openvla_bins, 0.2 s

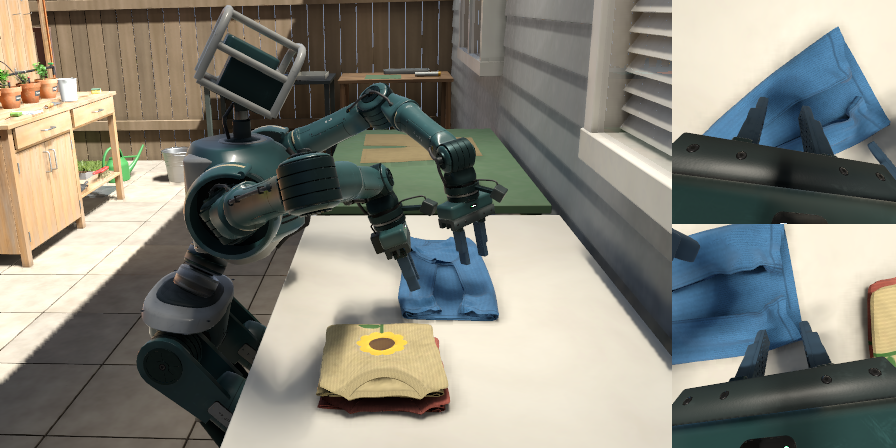R 150 108 1363, 38 89 24, -9 30 -95, 39. L 281 62 1428, 22 94 27, -82 33 -48, 40. Base. Camera 1387, -3 -95 -30

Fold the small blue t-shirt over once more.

127 129 129 128 128 128 91 129 133 118 122 104 119 92 128 128 128
